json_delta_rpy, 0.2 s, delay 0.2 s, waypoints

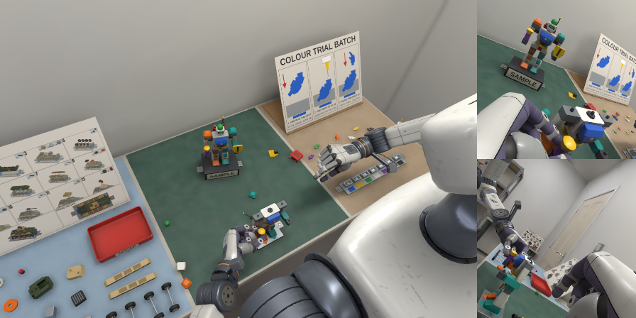R 386 -200 152, 6 71 -70, 6 70 71, 19, tips 15 23 124, 15 71 126, 7 43 74, -10 41 66, -21 39 59. L 327 60 122, -1 -93 -37, -100 1 0, 2, tips 15 -35 125, 16 -59 126, 6 -44 63, -10 -42 56, -22 -41 51. Base. Camera 40 340 960, 51 -34 -79, -50 -87 5

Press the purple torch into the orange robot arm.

{"right": {"position": {"x": 0.3, "y": -0.4, "z": 0.3}, "rotation": {"roll": -0.5, "pitch": -0.4, "yaw": 0.1}, "thumb": {"thumb_x": -0.4, "thumb_y": -0.2, "thumb_z": -0.1}, "index": {"index_x": 0.1, "index_y": 0.6, "index_z": 0.0}, "middle": {"middle_x": 0.0, "middle_y": 0.1, "middle_z": 0.2}, "ring": {"ring_x": -0.1, "ring_y": 0.0, "ring_z": -0.2}, "little": {"little_x": -0.4, "little_y": 0.1, "little_z": -0.7}}, "left": {"position": {"x": 0.1, "y": 0.7, "z": -7.0}, "rotation": {"roll": -0.5, "pitch": 0.0, "yaw": 0.0}, "grip": 0.00, "thumb": {"thumb_x": 0.6, "thumb_y": -10.9, "thumb_z": -3.0}, "index": {"index_x": 1.0, "index_y": 8.3, "index_z": -2.7}, "middle": {"middle_x": -0.1, "middle_y": 0.1, "middle_z": 1.7}, "ring": {"ring_x": 0.3, "ring_y": 0.1, "ring_z": 0.1}, "little": {"little_x": 0.5, "little_y": 0.4, "little_z": 0.4}}, "base": {"forward": 0.0, "left": -0.1, "turn_left": 0.1}}
